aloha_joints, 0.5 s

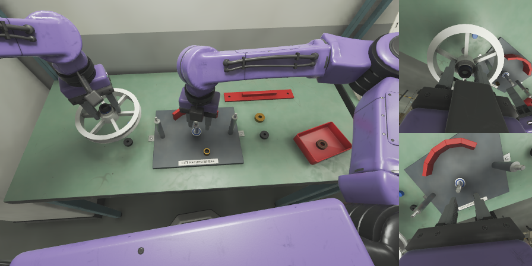R joints 101 34 82 116 -51 -102 -47, 407 -56 126, 1 0 -100, -35 -94 0, 40. L joints 155 26 25 113 -20 -69 73, 455 194 181, 0 0 -100, 29 -96 0, 47. Torso joints 720. Base. Head -9 61. Camera 116 -10 597, 48 -8 -87, -16 -99 0
[2.703, 0.446, 0.435, 1.973, -0.344, -1.199, 1.279, 0.50, 1.767, 0.587, 1.438, 2.016, -0.885, -1.780, -0.816, 0.42, 0.720, 0.000, 0.000, 0.000, -0.158, 1.065]

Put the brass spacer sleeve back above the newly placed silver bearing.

[2.705, 0.446, 0.435, 1.975, -0.343, -1.200, 1.280, 0.39, 1.668, 0.660, 1.345, 2.210, -1.109, -1.665, -0.734, 0.42, 0.720, 0.000, 0.000, 0.000, -0.158, 1.064]
